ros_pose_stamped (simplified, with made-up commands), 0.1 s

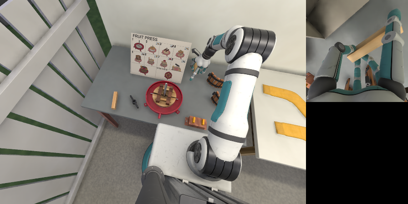R 687 30 74, 0 14 -99, 2 -99 -14, 22, tips 0 -18 146, 100 -32 140, 10 17 146, -10 17 146, -92 -30 144. Base. Camera 3 201 843, 41 10 -91, 24 -97 0
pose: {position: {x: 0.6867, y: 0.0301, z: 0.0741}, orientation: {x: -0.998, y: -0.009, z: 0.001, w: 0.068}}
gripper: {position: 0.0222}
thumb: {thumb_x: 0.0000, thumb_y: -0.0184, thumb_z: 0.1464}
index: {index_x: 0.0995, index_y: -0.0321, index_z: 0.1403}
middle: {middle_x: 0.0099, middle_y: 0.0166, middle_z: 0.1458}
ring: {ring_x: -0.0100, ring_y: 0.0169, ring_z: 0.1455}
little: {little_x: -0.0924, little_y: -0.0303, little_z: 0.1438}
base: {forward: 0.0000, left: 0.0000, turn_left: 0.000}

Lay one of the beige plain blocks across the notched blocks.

pose: {position: {x: 0.6858, y: 0.0303, z: 0.0764}, orientation: {x: -0.998, y: -0.010, z: 0.001, w: 0.068}}
gripper: {position: 0.0074}
thumb: {thumb_x: 0.0000, thumb_y: -0.0031, thumb_z: 0.1379}
index: {index_x: 0.0999, index_y: -0.0322, index_z: 0.1402}
middle: {middle_x: 0.0087, middle_y: 0.0037, middle_z: 0.1408}
ring: {ring_x: -0.0080, ring_y: 0.0049, ring_z: 0.1405}
little: {little_x: -0.0908, little_y: -0.0297, little_z: 0.1450}
base: {forward: 0.0001, left: 0.0002, turn_left: 0.000}
